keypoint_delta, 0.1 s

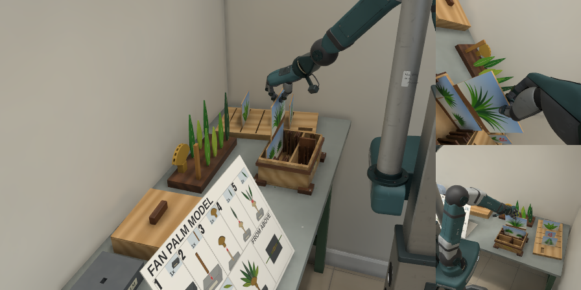R 161 579 1284, 1 90 43, -95 -12 28, 1, tips 16 38 124, 21 54 126, 5 54 125. Base. Camera 833, -3 50 87, 100 5 0

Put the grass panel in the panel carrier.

R504502496497500499506501497t500505499i501497499m500498499 B500500500
